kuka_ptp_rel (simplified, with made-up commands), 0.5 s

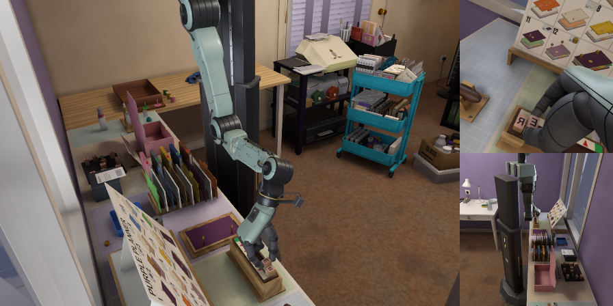R joints -50 18 82 -28 -86 93, 522 400 108, 5 31 -95, 77 -61 -16, 9, tips 20 36 148, 21 74 150, 9 54 76, -13 52 67. Torso joints 715. Base. Camera 1169 617 888, -77 -37 -52, -42 91 -4

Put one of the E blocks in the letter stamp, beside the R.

PTP_REL {A1 0.40, A2 0.08, A3 -0.54, A4 0.08, A5 0.59, A6 -0.13}
GRIP(0.0)
SET_thumb({thumb_x -1.0, thumb_y 0.1, thumb_z 0.1})
